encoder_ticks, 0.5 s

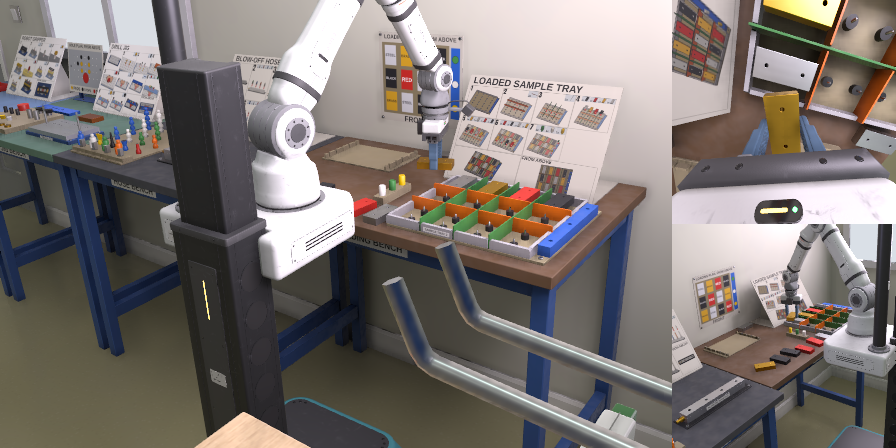R joints 13 33 115 0 32 60, 529 -104 86, 0 0 -100, -95 -31 0, 42. Torso joints 555. Base. Camera -988 -978 673, 71 58 -40, 61 -79 -6
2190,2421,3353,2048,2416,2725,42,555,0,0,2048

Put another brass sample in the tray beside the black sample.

2320,2393,3390,2046,2410,2348,32,555,0,0,2048
